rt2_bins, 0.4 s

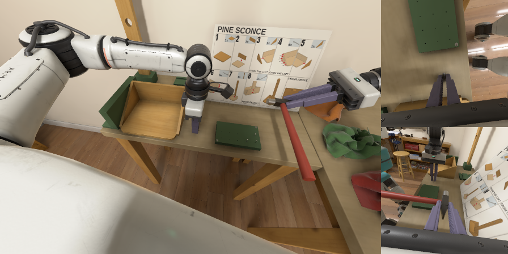R 571 -174 123, -15 85 -50, 98 17 0, 20. L 435 112 12, 0 0 -100, -99 -16 0, 10. Base. Head 20 52. Camera 141 26 414, 58 21 -79, 34 -94 0

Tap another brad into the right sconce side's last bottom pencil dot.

0 128 128 128 128 128 128 255 128 128 128 128 128 128 255 128 128 128 128 128
